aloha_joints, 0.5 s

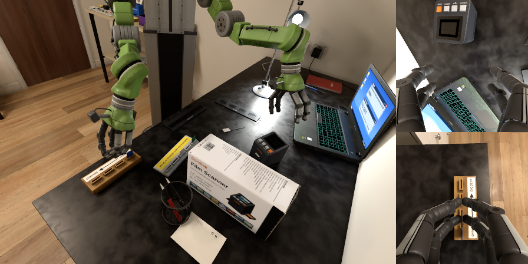R joints -8 18 6 75 128 102 -69, 615 -212 837, 30 -31 -90, -72 -69 0, 0, tips 18 -6 146, 18 7 146, -18 7 146, -18 -8 146. L joints 24 -20 69 53 30 -98 24, 523 399 894, 31 15 -94, -90 -29 -34, 100, tips 18 58 146, 18 -58 147, -18 -58 147, -18 58 147. Torso joints 759. Base. Camera 1058 -51 1303, -73 17 -66, 15 99 8
[0.427, -0.354, 1.212, 0.918, 0.519, -1.712, 0.412, 0.79, 0.018, 0.058, 0.146, 0.018, -0.058, 0.147, -0.018, -0.058, 0.147, -0.018, 0.058, 0.147, -0.138, 0.319, 0.111, 1.316, 2.229, 1.781, -1.196, 0.00, 0.018, -0.006, 0.146, 0.018, 0.007, 0.146, -0.018, 0.007, 0.146, -0.018, -0.008, 0.146, 0.759, 0.000, 0.000, 0.000]

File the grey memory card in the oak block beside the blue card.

[0.427, -0.353, 1.212, 0.917, 0.518, -1.712, 0.412, 0.79, 0.018, 0.058, 0.146, 0.018, -0.058, 0.147, -0.018, -0.059, 0.146, -0.018, 0.059, 0.147, -0.137, 0.326, 0.082, 1.289, 2.266, 1.701, -1.128, 0.00, 0.018, -0.004, 0.145, 0.018, 0.004, 0.145, -0.018, 0.003, 0.145, -0.018, -0.003, 0.145, 0.759, 0.000, 0.000, 0.000]
